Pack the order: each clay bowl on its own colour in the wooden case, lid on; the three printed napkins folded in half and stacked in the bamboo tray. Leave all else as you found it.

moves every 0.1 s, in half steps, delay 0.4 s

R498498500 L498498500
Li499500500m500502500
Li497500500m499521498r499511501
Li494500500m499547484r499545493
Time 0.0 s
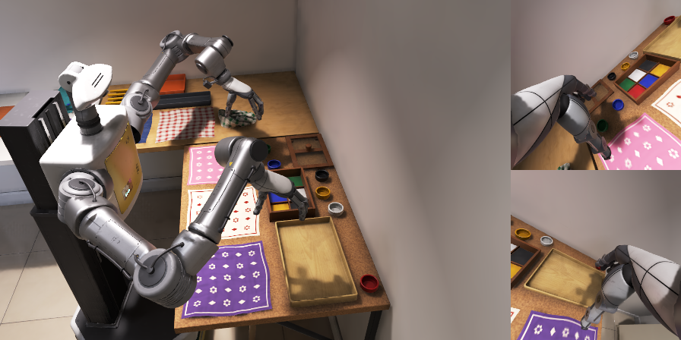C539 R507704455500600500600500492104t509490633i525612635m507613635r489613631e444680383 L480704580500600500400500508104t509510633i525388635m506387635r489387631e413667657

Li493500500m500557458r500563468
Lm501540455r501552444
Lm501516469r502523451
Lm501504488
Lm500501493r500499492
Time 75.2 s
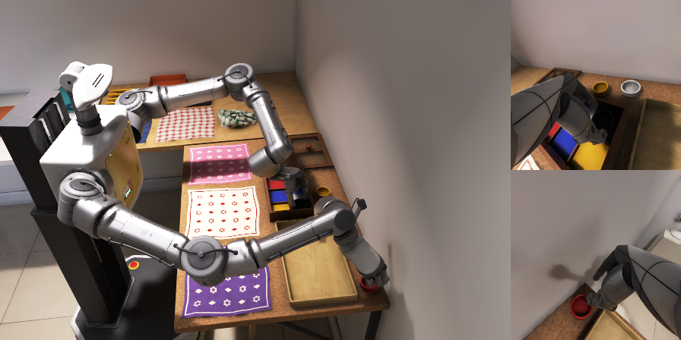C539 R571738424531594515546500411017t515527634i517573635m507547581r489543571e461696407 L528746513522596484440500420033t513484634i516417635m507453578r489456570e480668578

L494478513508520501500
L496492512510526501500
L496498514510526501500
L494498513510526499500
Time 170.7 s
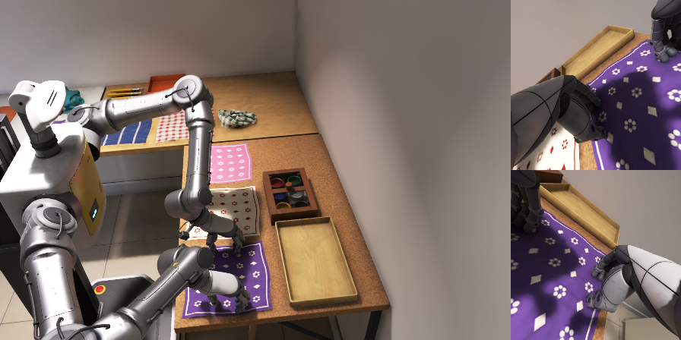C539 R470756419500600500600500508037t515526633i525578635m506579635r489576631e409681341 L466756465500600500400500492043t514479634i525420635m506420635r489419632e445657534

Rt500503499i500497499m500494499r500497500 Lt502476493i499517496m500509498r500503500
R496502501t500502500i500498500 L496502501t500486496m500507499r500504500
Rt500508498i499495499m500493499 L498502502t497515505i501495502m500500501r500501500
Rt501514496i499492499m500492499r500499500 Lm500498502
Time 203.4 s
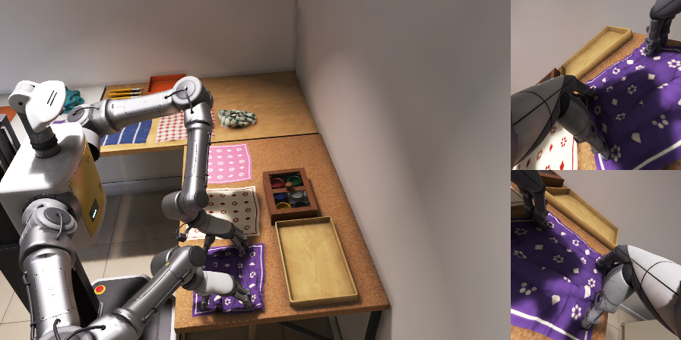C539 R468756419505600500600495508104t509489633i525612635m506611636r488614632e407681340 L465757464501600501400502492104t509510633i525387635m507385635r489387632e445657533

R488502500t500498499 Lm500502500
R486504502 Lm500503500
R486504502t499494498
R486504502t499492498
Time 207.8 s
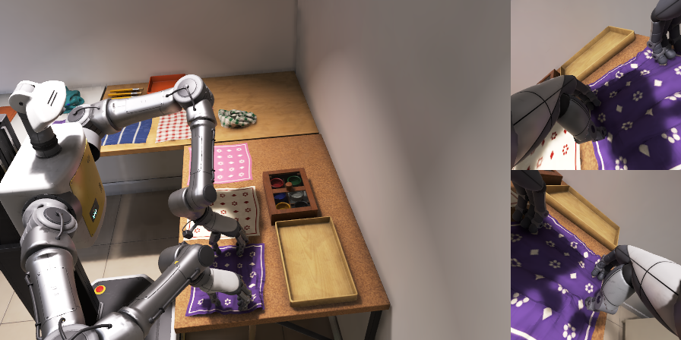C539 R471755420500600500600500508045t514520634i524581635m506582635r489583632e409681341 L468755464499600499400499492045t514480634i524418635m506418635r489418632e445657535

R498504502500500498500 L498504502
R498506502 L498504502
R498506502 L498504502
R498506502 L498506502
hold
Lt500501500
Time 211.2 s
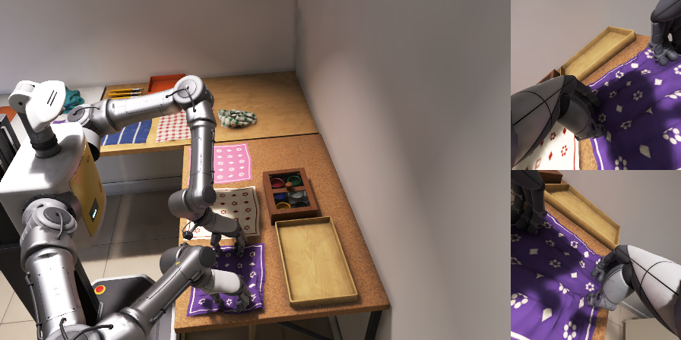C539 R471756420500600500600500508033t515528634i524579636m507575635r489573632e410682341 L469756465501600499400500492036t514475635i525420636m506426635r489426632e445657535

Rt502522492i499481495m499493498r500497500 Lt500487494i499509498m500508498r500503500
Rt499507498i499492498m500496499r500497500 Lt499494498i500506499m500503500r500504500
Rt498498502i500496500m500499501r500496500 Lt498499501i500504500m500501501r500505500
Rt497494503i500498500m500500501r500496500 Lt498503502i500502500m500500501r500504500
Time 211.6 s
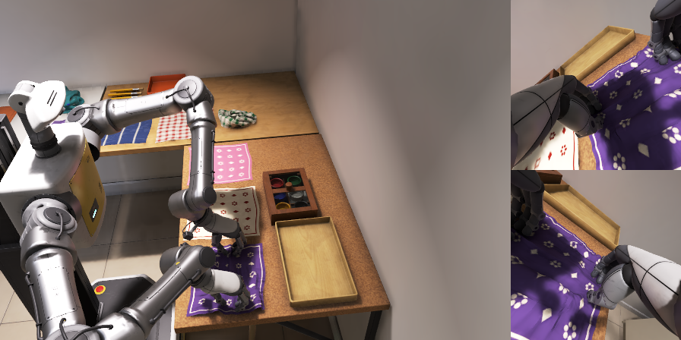C539 R471756420500600500600500507021t516536632i524577636m507570635r489570632e410682341 L469757465500600499400500492003t519453629i524435632m506431633r489430632e445658535

R496502499t497492503i500499500m500501501r500496500 Lt498506503i500501500m500500501r500503500
Rt498493503i500500501m500500501r500497500 Lt498508504i500500501r500503500
Rt498494502i500501501m500501501 Lt498507503i500498501m500499501
Rt498487503i501507502m500508502r500509500 Lt498513503i501494502m500493502r500493500
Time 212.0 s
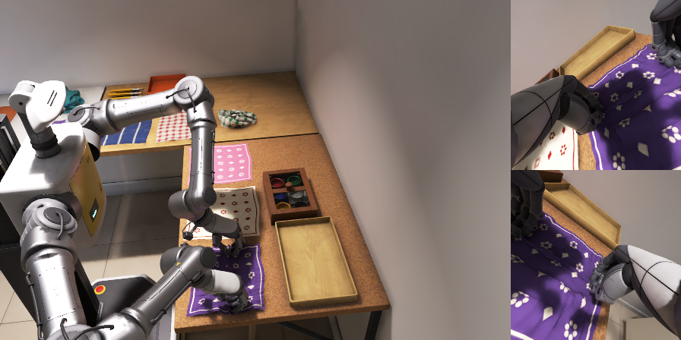C539 R471757420499600500600501508000t519551628i524565633m506563633r489566632e410682341 L469757465500600499400500492000t519450628i524436633m507437633r489434632e445658535

Ri501508502 Lt498513502i501491502m500492502r500491500
Ri501509501m501508501 Lt498514502i501490502m500492501r500492500
Rt499494501i501509502m501507501 Lt498511501i501491502m500493501
Rt499494501i501509502 Lt498509501i501492502m500494501
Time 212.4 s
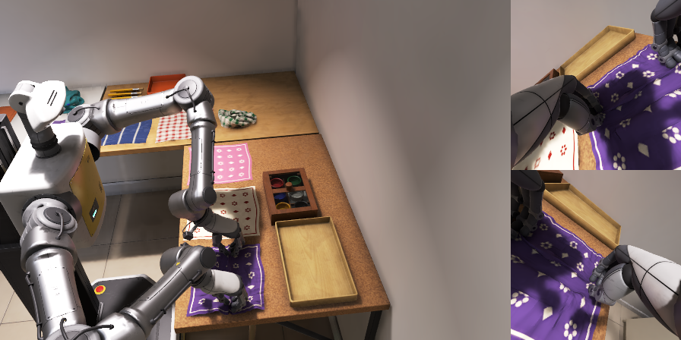C539 R471757420499600500600501508006t517542632i524565634m506563634r489562632e410682341 L469757465500600499400500492004t517457632i524436634m507437634r489438632e445658535

Rt499494501m500505501 Lt499508501i501492502
Rt499494501i501508502 Li502491502
Ri501508502 Lm500498501
Ri501509502m500502502 Lt499503501m500498502
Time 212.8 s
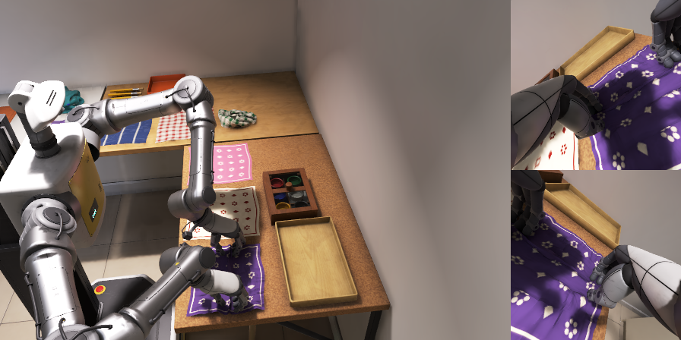C539 R470757420499600500600501508019t516534634i525568635m507570635r489571632e410682341 L468757464500600499400500492021t516468634i524432635m506430635r489429632e445658535

L500506500502500502500i501491502
R500504500499500506500m500501502 L500506502501500506500t500502501
R500500502500500500500i501508501m500501501 L500500502498500500500t500500501m500498501
Rt500501500 Lt501497500m500499501
Rt500503500 L500502502500500498500t501496499
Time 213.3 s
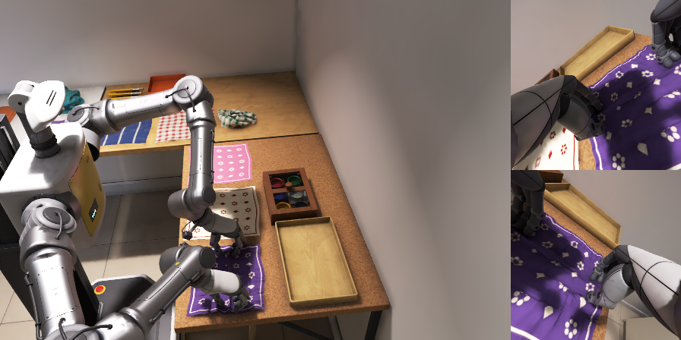C539 R470756420499600500600501508024t515531634i525569635m507572635r489571632e410682341 L468756464500600499400500492027t515472634i525430635m506428635r489429632e445658535

Ri501504501m500501501 Lt501496499
Ri501503501 Li500496501
Ri500502500 Lm501500500
Ri500501500 Li500497500
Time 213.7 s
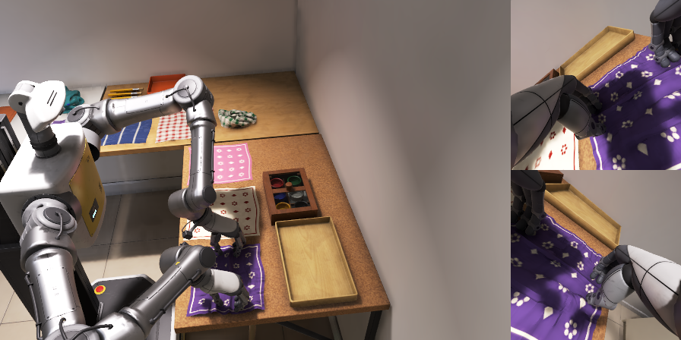C539 R470756420499600500600501508029t515528635i525574636m506572636r489571632e410682341 L468756464500600499400500492029t515473635i525427636m506428636r489429632e445658535

R498502500500500502500i500500501m500501500 L500502502500500502500i500498500
R498502500499500506500i500499500m500501500 L498502502499500506500
R496502501499500510500i500499500 L496504501499500508500m499500500
R494502501498500512500i500498499m500499499 L494506501499500510500i500499500
R492502501i500496499 L490506501501500510500i500501500
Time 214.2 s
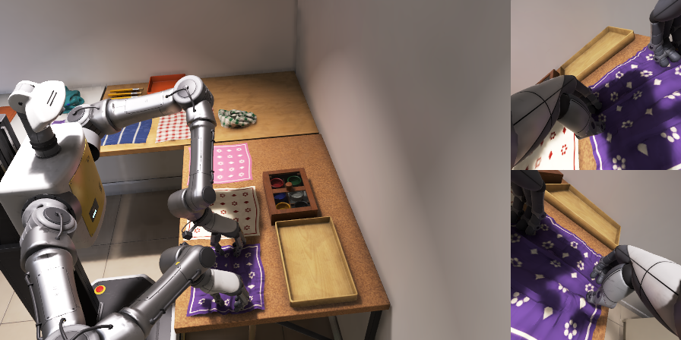C539 R471756420499600500600501508026t515530635i525574636m506571636r489571632e410682341 L468756464500600499400500493025t515470634i525427636m507429636r489429632e445657535

R490504501499500504500i499494499 L488506502m500502500
R488504500i499493499 L484506502i500504500
R488504500i499492499 L484506500i500506499
R488502498i499492499 L484506500i499509499
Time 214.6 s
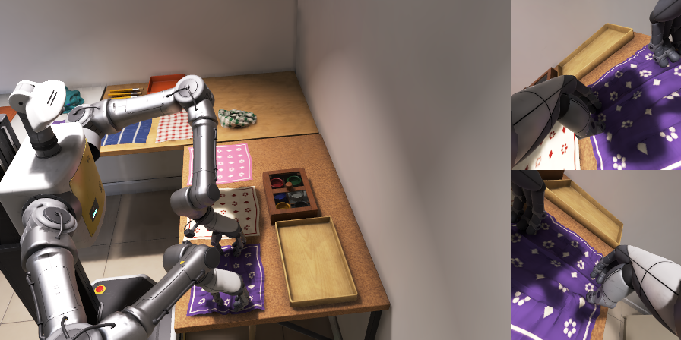C539 R470756420493600500599507508027t515530635i525576636m506571635r489571632e411682342 L468756464495600498400495492027t515470634i525425636m506427636r489429632e446658537

R488502498i499493499 L484506500i499511498
R488502500500500502500i500495499 L484504500i499512498
R490502501i500496499 L484504502i499510498
R490502501t500500499 L486504502500500502500i500501500m500501500
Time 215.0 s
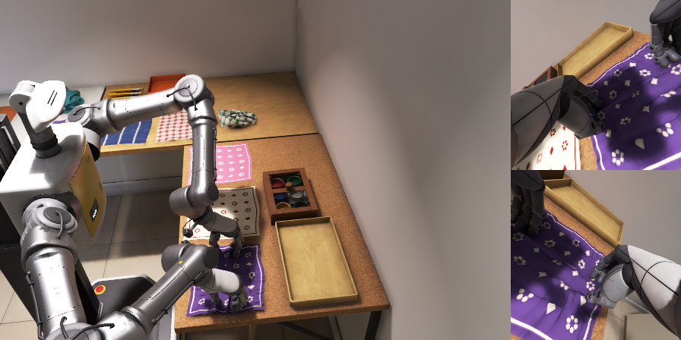C539 R469756420493600500599507508026t515530635i525573636m506571635r489571632e410681341 L466756464494600499400494492027t515469634i526422637m506429636r489429632e445658537

R490502501 L486502502i500497501
R490502501 L488504500i500496501
L490504501m500502499
R494502501i500498499 Li500498500
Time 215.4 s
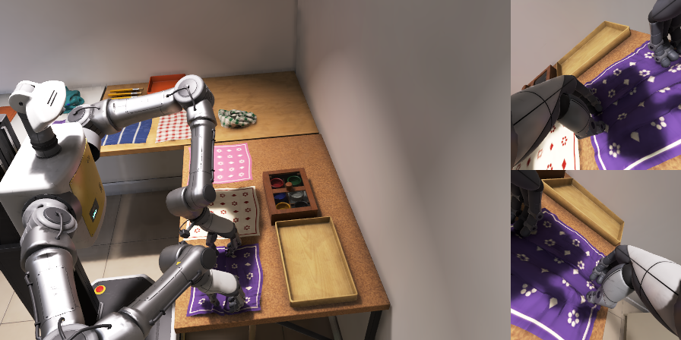C539 R467756419493600500599507508024t515530635i525569635m506571635r489571632e409681341 L464756464493600499401493492022t515469634i525434635m507429636r489429632e445658536

hold
Ri500499500
Ri500502501 Lm500500501
Ri500503501m500498501
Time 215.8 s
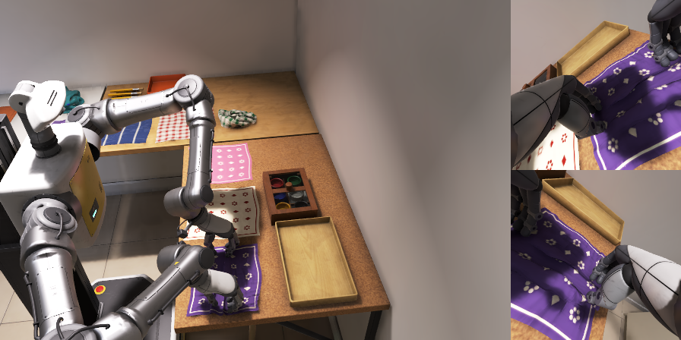C539 R466756419493600500599507508023t515530634i525569635m506571635r489571632e409681341 L462756464493600499401493492024t515469634i525430636m507429635r489429632e445657536

hold
R496502501500500498500i500503501 L496504501500500498500i501500500m500499500
R496504501501500494500i500503500 L496506501501500494500
R494504501501500492500 L494506501501500492500
R494504501501500490500 L494504501501500490500
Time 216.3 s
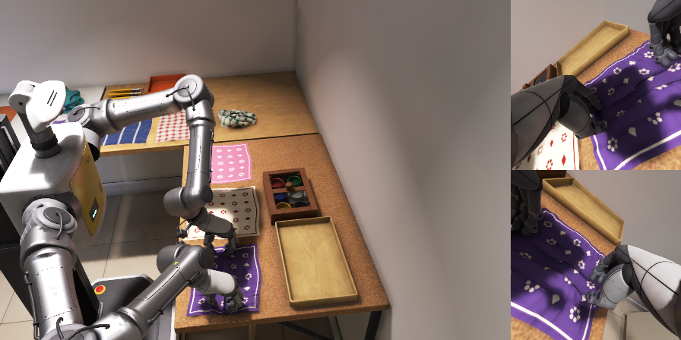C539 R466756419493600500599507508024t515531634i525569635m506572635r489571632e409681341 L462756464493600499401493492023t515469634i525429635m507430635r489429632e445657536

R496504501501500492500i500500501m500498500 L496504501501500492500
R496504501i500499500 L498506502m500499501
L498506502
R498506502 Li499500500
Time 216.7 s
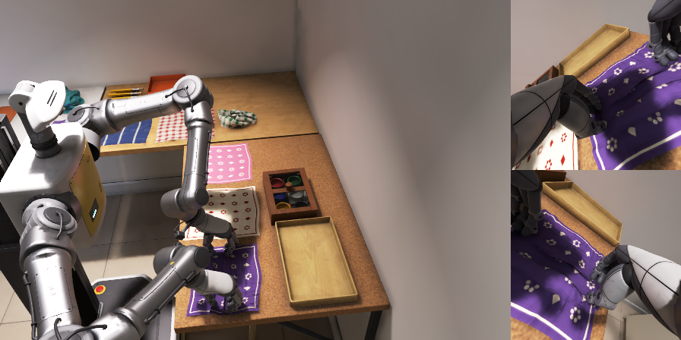C539 R466756419498600500600502508025t515531634i525572635m506571636r489571632e408681340 L462756464498600499400498492023t515469634i525429635m507430635r489429632e445657534

Rt500500501
R496506501
hold
Li500500501
hold
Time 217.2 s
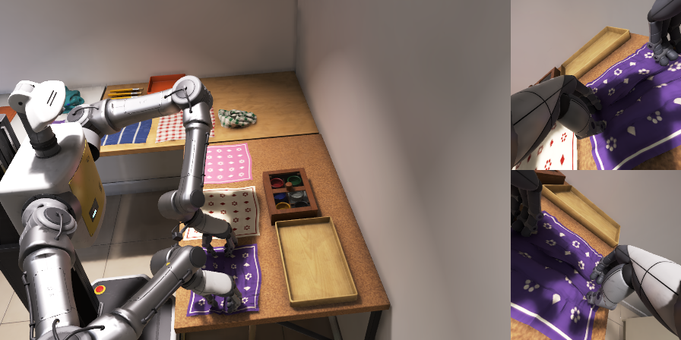C539 R466756419501600500600499508024t515530634i525571635m506570635r489571632e407681340 L462756464501600500400501492024t515469634i525429635m507430635r489429632e445656533

Rt501504500i500497500m500495500r500496500 Lt500497500i500503500m500503500r500504500
Rt501506500i500496500m500494500r500494500 Lt501495500i500506500m500505500r500506500
Ri500496500m500499499r500494500 Lr500506500
Rt501508499i500496500m500500499r500494500 Lt501494500i500507500m500505500r500506500
Rt501503499i500496500r500494500 Lt501496500i500501499m500505500r500506500
Ri500495500r500494500 Lt501496500i500501499m500505500r500506499
Ri500495500r500494499 Lt501495500m500506500r500506499
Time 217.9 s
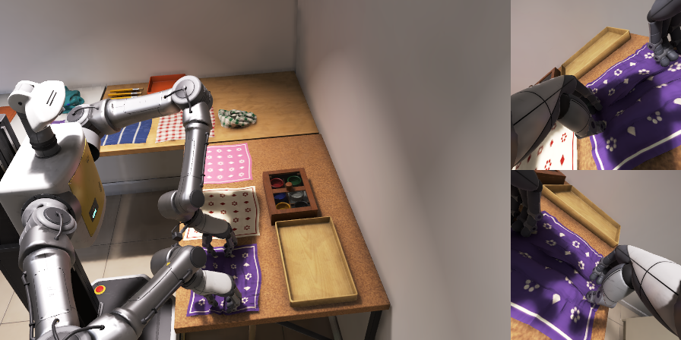C539 R466756419500600500600500508022t515531635i525568635m506570636r489568632e407681340 L462756464501600499400501492022t515469635i525431636m507431635r489432632e445656532

Ri500495500r500494499 Lm500501500r500506500
Rt500502500i500494500r500494500 Lt501496500
Rt501504499i500498499r500503500 Lt501496500r500505500
Rt502518495i499491496m500495499 Lt501495500
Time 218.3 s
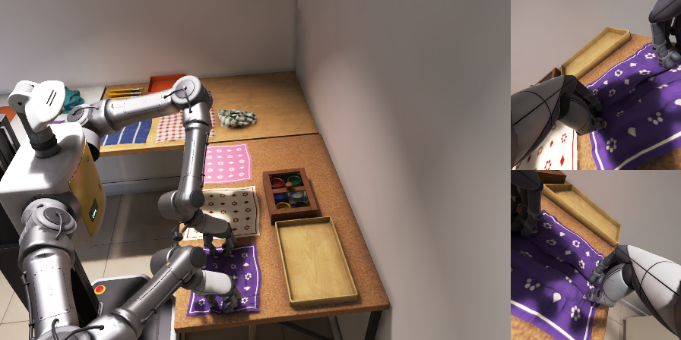C539 R465756419500600500600500508017t516533635i525563635m506569635r489560632e407681340 L462756464502600499400502492012t516462634i525433636m507436636r489440632e445656532

Rt504532488i497484493m500491497r500504500 Lt501495500
Rt505540482i496482491m500489496 Lt501494500
Rt503527486i497485493 Lt501494499i500501499r499496500
Rt502525487m500495498r500499500 Lt502483494i499509498m500506498r500493500
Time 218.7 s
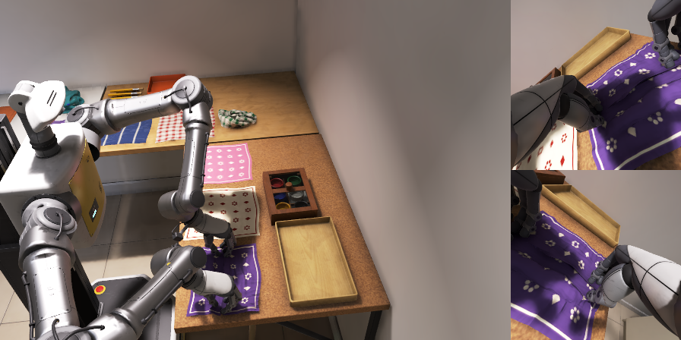C539 R466756419500600501600500508017t515532635i525560636m506569635r489555631e407681340 L462756464502600500400502492008t517458635i525433636m507436636r489446632e445656532

Rt497488505i496504502m500505504r500498500 Lt504470486i498517495m499511496r500494500
Rt498491505i498498501m500502504r500495500 Lt504466480i497520492m499513494
Rt499495504m500500503r500495500 Lt503470482m499510496
Rt500502501i500497500m500497501r500495500 Lt503472483
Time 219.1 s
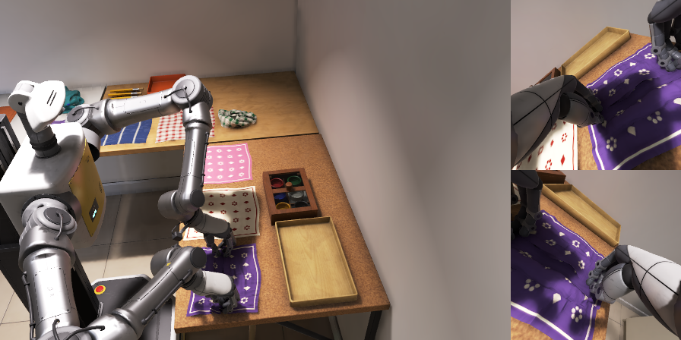C539 R466757419500600501600500508000t519551629i529553633m506559632r489559631e407681340 L462756464501600500400501492005t517456636i525433635m507435636r489448631e445656533

Rt501504500i500497499m500496500 Lt503473484
R500500502500500500500t501505500m500495500 L500500502500500500500t503473484
Rt501505500m500495500 Lt503473484i498521491
Rt501507500m500495500 Lt503473484
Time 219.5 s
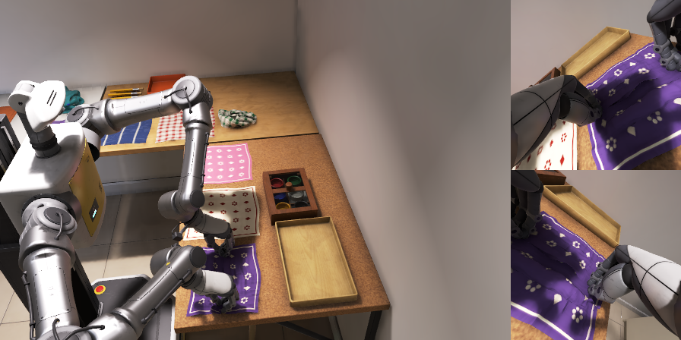C539 R466756420501600501600499508000t517543634i525554635m506560635r489554632e407681340 L462756464501600499400501492000t520444631i524436635m506446632r489442631e445657532

Rt501511497i498496499m500498499 L498500502t503473484
Rt503526489i496487495m499494496 Lt503473484
Rt505538480i494479490m499490494 Lt503474484
Rt505539478i494476488m499489494 Lt503474484
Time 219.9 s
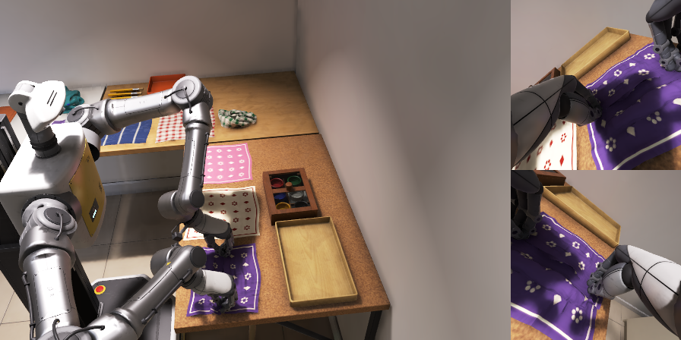C539 R466756420500600501600500508000t517543636i526554635m506555635r489552632e407681340 L462756464502600499400501492000t520444631i524435635m506447631r489442631e445656532

Rt505537479 Lt503474484
Rt504535480m500495497 Lt503474484
Rt504535480i493475488m501498499 Lt503474484
R498498500t504535481m501499500 L500498502t503474484
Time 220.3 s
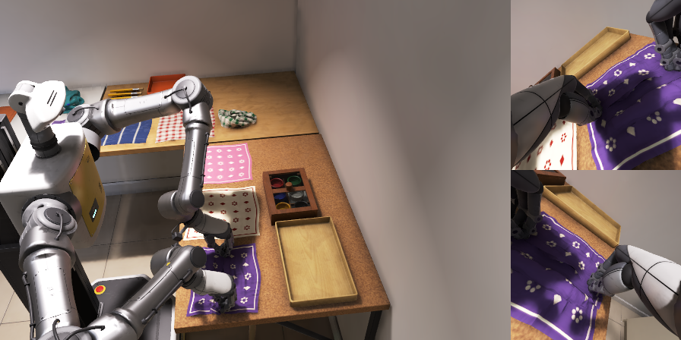C539 R466756420500600501600500508000t518549634i526555636m506552634r489552632e407681340 L462756464501600499400501492000t520443631i524435635m506447631r489442631e445656532

R498496500t504534481 L498496502t503474484
R498490502t504534481 L498490502t503474484
R498484502t504534481 L498484502t503474484
R498482502t504534481 L498482502t503474484
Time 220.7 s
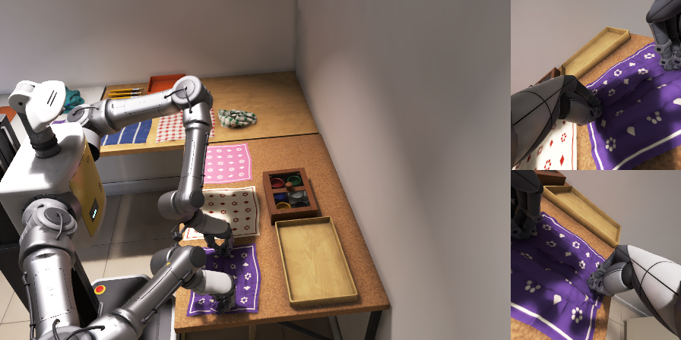C539 R466756420501600501600499508000t519551634i526557636m505544630r489551631e407681340 L462756464501600499400501492000t520443631i524435635m506447631r489442631e445656532

R498482502t504534481 L498482502t503474484
R498484502t504534481 L498484500t505476484i497521491
R500488502t499494501i498497499m500510505r500504500 L498488500t504484489i498516494m501500500
R500492502 Lt502492494i499511496m501497501
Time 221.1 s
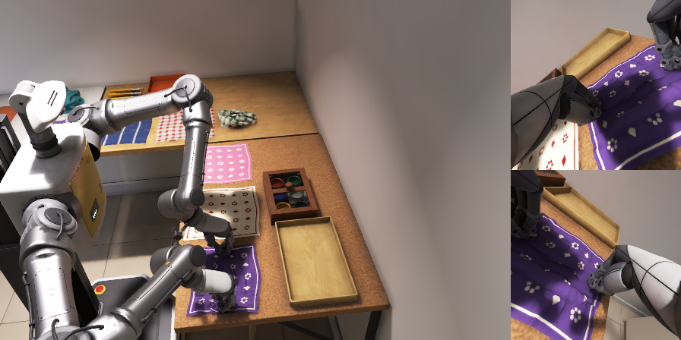C539 R466755419500600501600499508000t519552634i527557637m506544631r489551631e406680340 L462755464501600499400501492000t520443631i525435635m506447631r489442631e444655533

Lt500500499i500506499m501495503
Lt498508502i500500501m500493504
Rt500500499i499495498m501506503 Lm500494503
Rt499500500i499496498 Lt498512503i501500501m500497503r500502500
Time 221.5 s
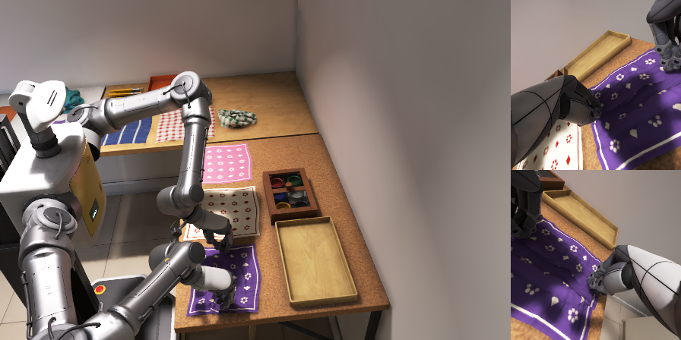C539 R466752419500600501600499508000t519552634i527558637m506545631r489552631e406678339 L462752463501600499400501492000t520443631i524435635m506447631r489442631e444653534

Rt500498500i499497499m500507503 Lt499507502i501504500m500503501r500503500
Rt500499500 Li500506500m500505500
Ri499496499 Li499508499
Rt500500499
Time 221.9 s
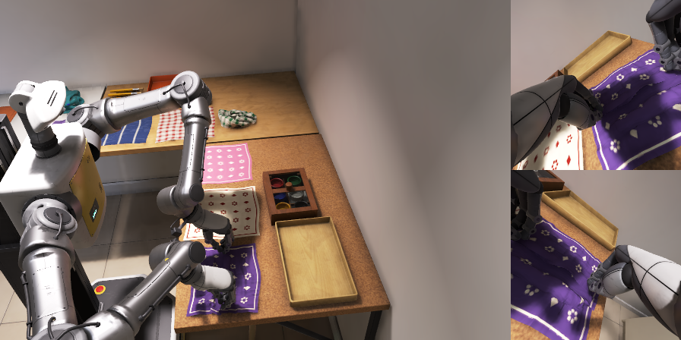C539 R466751419500600501600499508000t518548634i526558637m506548632r489555631e406678339 L462751463501600499400501492000t519449632i525435636m506441634r489442631e444653534

Lt500499500
Rt500501499i499496498 Lt500498499i499504499m500501500
Rt500501500 Lt502489496i498508497m500503498
Rt499492502i501505501m500513504r500508501 Lt500499498i500498499m500495500r500492502
